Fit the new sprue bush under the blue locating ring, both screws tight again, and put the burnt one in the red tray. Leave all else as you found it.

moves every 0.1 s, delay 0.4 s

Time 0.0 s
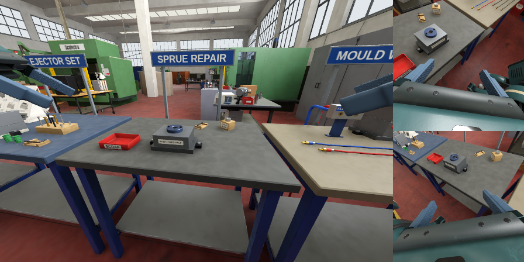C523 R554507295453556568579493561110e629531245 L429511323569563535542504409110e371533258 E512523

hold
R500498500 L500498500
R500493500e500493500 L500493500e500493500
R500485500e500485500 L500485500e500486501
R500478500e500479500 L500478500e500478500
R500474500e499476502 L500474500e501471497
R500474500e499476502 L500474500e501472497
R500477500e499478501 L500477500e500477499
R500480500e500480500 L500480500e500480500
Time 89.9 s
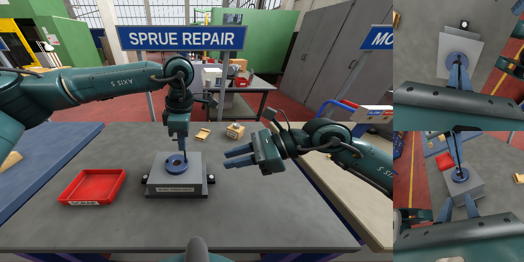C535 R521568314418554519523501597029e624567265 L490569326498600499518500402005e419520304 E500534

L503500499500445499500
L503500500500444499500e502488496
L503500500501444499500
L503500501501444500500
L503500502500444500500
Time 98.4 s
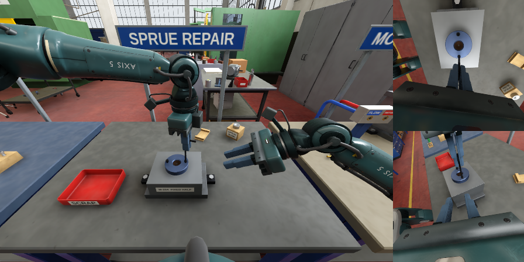C535 R521568314418554519523501597029e624567265 L493568326501600499526500597005e424502297 E500534

L498495497500546500500
L498498497500556500500
L497499498500557500500
L497499498500557500500e496509504
L497498499500557500500
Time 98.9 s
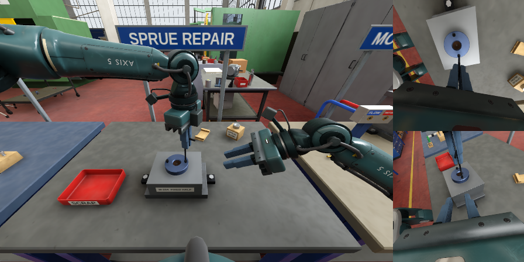C535 R521568314418554519523501597029e624567265 L493566325501600499560500580005e423504298 E500534

L497498500500558500500
L496498501500557500500
L496498501500557500500
L497498501500558500500
L498499502500558500500
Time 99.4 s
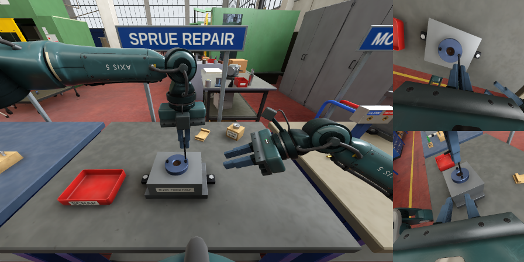C535 R521568314418554519523501597029e624567265 L491565324500600498600500490005e421510300 E500534

L498499503500557500500
L498500504500557500500e499507502
L499500503500558500500
L500500503500558500500
L501500503500557500500
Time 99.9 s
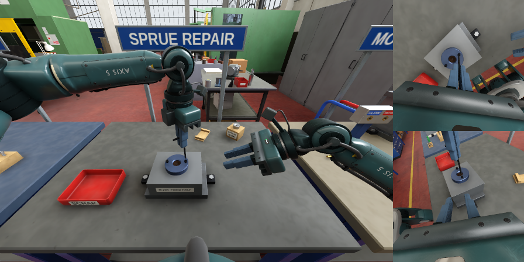C535 R521568314418554519523501597029e624567265 L490565325499600499542500409005e419517302 E500534

L502501503500557500500
L503500503500558500500
L503500503500558500500
L503500502500557500500e502505502
L503500501500557500500
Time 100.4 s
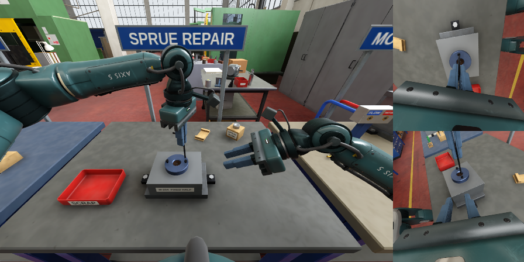C535 R521568314418554519523501597029e624567265 L490564327500600500444500417005e420521304 E500534

L503500501501558500500
L503500500501558500500
L504500498500558501500
L504500498500558501500
L503500498500554500500
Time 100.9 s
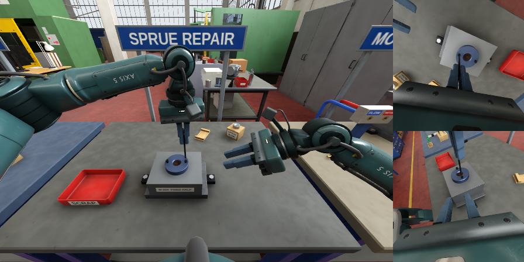C535 R521568314418554519523501597029e624567265 L492564328501600501400501506005e421525305 E500534

L501500499500535500500
L500500499500515500500
L500500500500504500500
L500500500
hold
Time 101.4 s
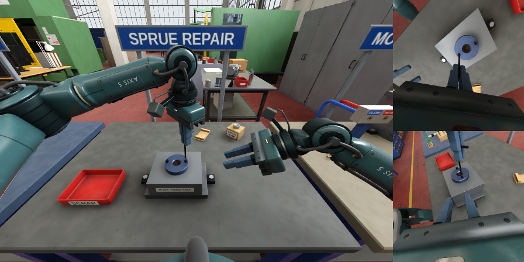C535 R521568314418554519523501597029e624567265 L493564327501600500444500583005e423529307 E500534

hold
L500505500500498500500
L500510500500496500500
L500511500
L500508500500497500500
L499504501500487500500
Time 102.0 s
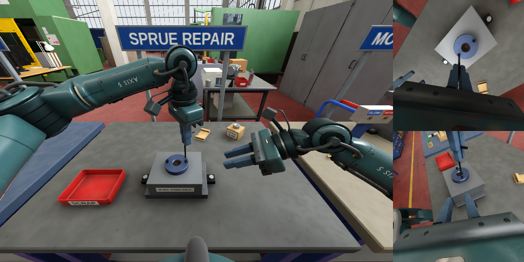C535 R521568314418554519523501597029e624567265 L493565327501600501446500584005e423529307 E500534

L499503501500473500500e499495499
L498503502500459500500
L497501501500451500500
L497501501500448500500
L497501500500448500500
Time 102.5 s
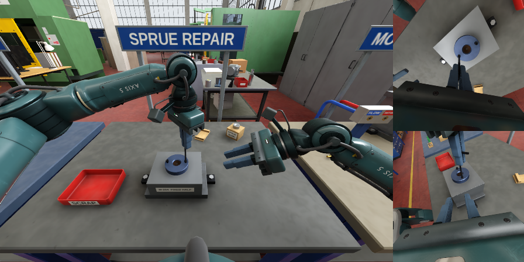C535 R521568314418554519523501597029e624567265 L493568327501600501429500571005e422530307 E500534

L497501500500447500500
L496501499500447500500
L497501498500446500500e497491497
L497500498500446500500
L498500497500447500500
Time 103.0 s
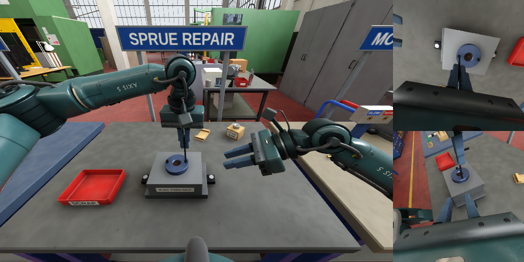C535 R521569314418554519523501597029e624567265 L492569328500600502401500487005e421527306 E500534

L498500497500447500500
L499500497500447500500
L499500497500447500500
L500500497500447499500e499491497
L501500497500446499500
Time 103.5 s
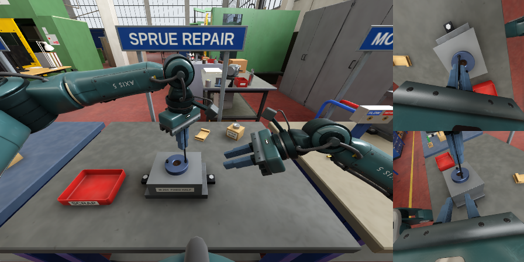C535 R521568314418554519523501597029e624567265 L490568327499600501445500416005e420524305 E500534

L501500497500446500500
L502500497500447500500
L502500498500447500500
L503500498500447500500e502489497
L503500499500447500500
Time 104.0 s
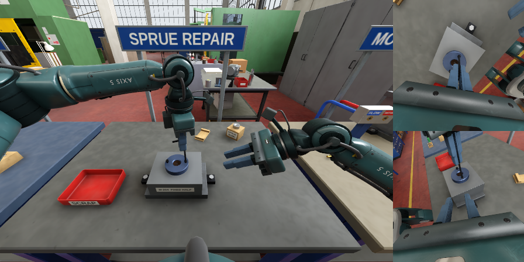C535 R521568314418554519523501597029e624567265 L490568325499600499546500411005e419519303 E500534

L503500499501447500500
L503500500501447500500
L503500501500447500500
L503501502500447500500e503488495
L503501502500447499500
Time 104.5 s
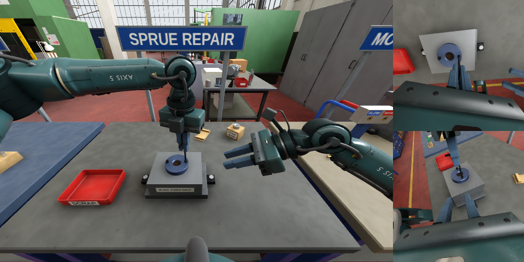C535 R521569314418554519523501597029e624567265 L491569324499600498597500477005e420516302 E500534

L502501502501447500500
L501501502500450500500
L501501502500468500500
L500501501500487500500
hold
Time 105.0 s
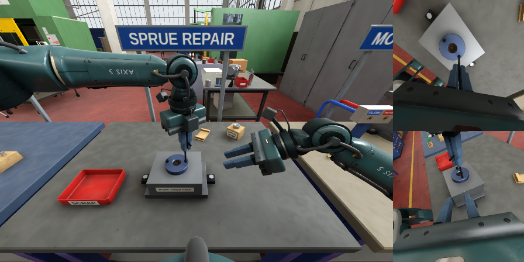C535 R521568314418554519523501597029e624567265 L493568325501600499568500573005e422509300 E500534

hold
L500499500500504500500
L500497500500508500500
L500494500
L500493500
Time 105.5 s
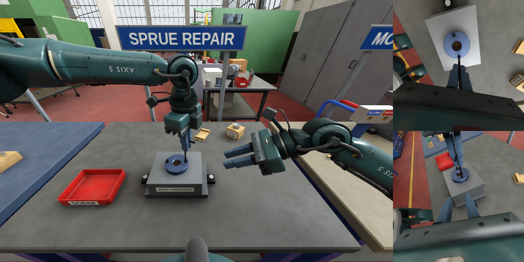C535 R521568314418554519523501597029e624567265 L493568325501600499544500590005e422507299 E500534

L500495500
hold
hold
L499500499500514500500
L498500499500529500500
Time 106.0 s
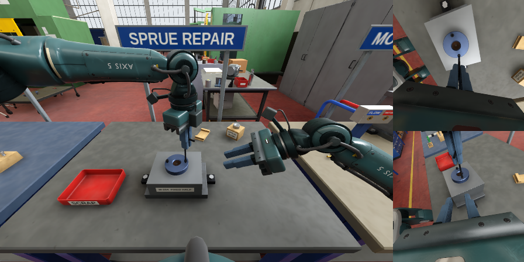C535 R521568314418554519523501597029e624567265 L493566325501600499550500586005e422507299 E500534

L497499498500543500500
L495498498500550500500
L489497498500554501500
L482497499500555501500
L477497500500556500500e481509497
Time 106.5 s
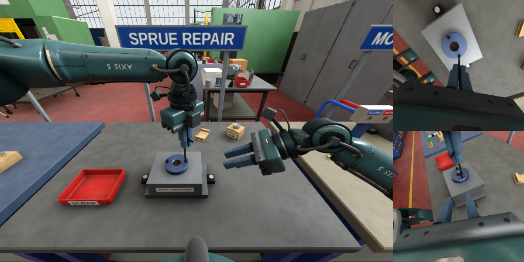C535 R521568314418554519523501597029e624567265 L493566325501600499572500570005e422508299 E500534

L474498501500556500500e479509495
L474499501500555500500e479511495
L476500501499555501500e481512495
L481500502500556501500e486511497
L487500502500553501500e490510498
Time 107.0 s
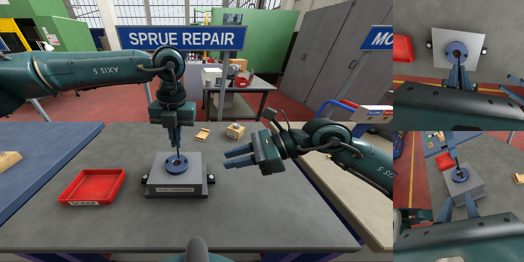C535 R521568314418554519523501597029e624567265 L485564324500600499598500479005e415514300 E500534

L493500502500535500500e495505499
L498500501500515500500e498503500
hold
hold
hold
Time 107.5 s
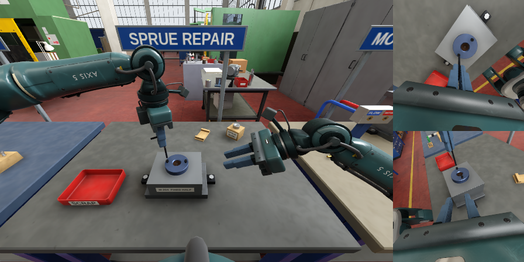C535 R521568314418554519523501597029e624567265 L474564325498600500536500407005e406520298 E500534

L500506500500493500500
L500510500500486500500
L500511500500489500500
L501508499500494500500
L501505499500486500500
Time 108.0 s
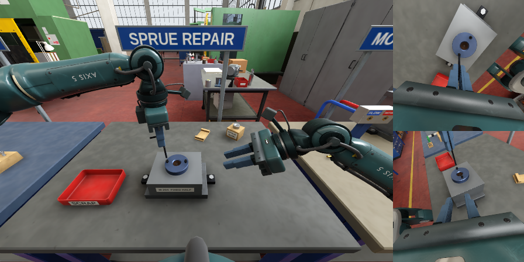C535 R521568314418554519523501597029e624567265 L475565325498600500536501407005e406520298 E500534

L501505498499473500500
L502504498499461499500
L502504498499454499500e502492498
L503504498499450500500
L503504498499449500500
